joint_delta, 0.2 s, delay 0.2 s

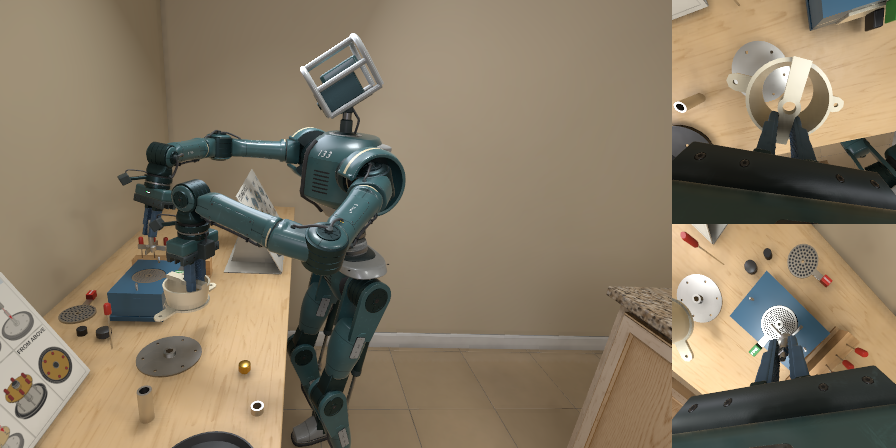R joints 92 15 -88 70 -95 79 -159, 585 -22 202, 21 14 -97, 57 -82 1, 13. L joints 70 43 -63 92 -104 103 -4, 501 235 163, 0 0 -100, -76 -66 0, 17. Torso joints 485. Base. Camera 583 1051 606, -44 -84 -33, -90 43 8

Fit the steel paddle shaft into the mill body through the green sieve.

R460452485435484457450487 L500501501501501500500483 B500500500
